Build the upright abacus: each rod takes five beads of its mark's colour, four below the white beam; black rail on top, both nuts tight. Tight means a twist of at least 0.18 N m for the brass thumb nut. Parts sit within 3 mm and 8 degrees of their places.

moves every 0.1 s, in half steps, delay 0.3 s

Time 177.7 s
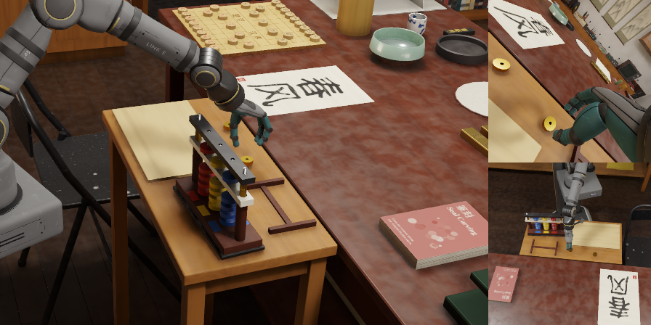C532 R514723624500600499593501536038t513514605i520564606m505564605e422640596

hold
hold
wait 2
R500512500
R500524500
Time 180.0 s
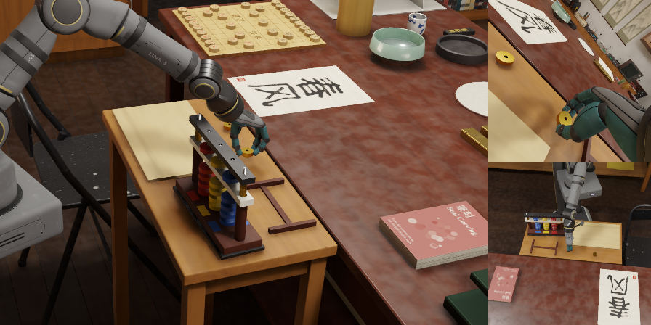C532 R513726624500600500592500538022t513523604i520557605m505557605e424642596

R477454475500454500500t501511497m500495498
R478456478499454502500
R478456478499454502500
R477456480499454502500
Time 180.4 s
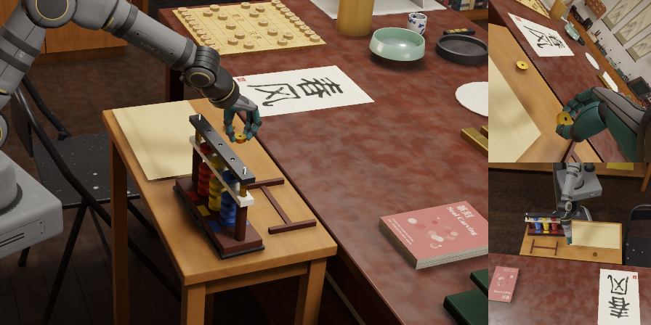C532 R509715619500600500582500557021t513523604i520557606m506557605e421634586

R478456478502454501500
R477456480502454501500
R478456478501454503500
R478456478499454502500
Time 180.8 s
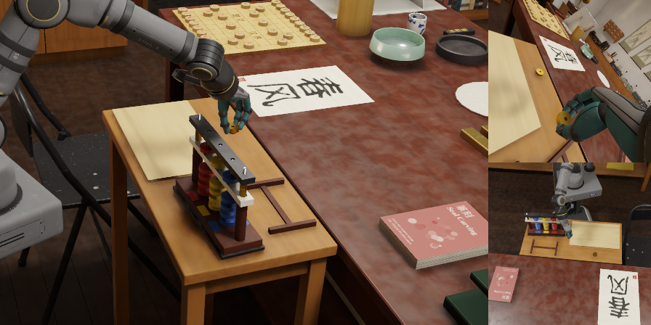C532 R504707615500600499560500580021t513523604i520557606m506557605e419630578

R478456476499454502500
R478458476500456500500
R477458474500456500500
R478460472499454502500
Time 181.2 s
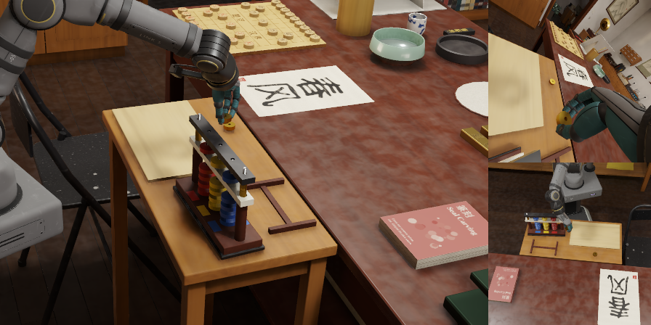C532 R500700612500600500538500593021t513523604i520557606m506557605e419630575

R476462469499454502500
R479464468499454502500
R477464467499456502500
R475462460499458502500
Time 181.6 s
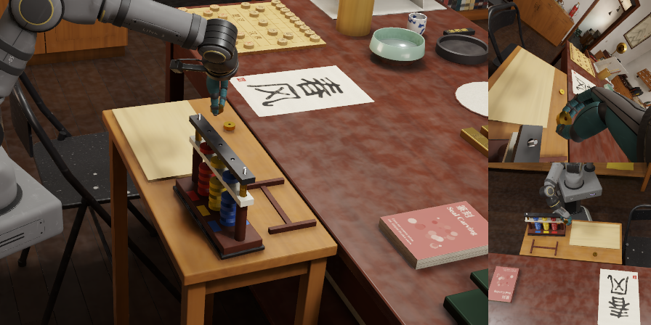C532 R496692607500600500511500599021t513523604i520557606m506557605e420629573

R473462453499462502500
R476480456500474500500
R483500467500486500500
R490510484
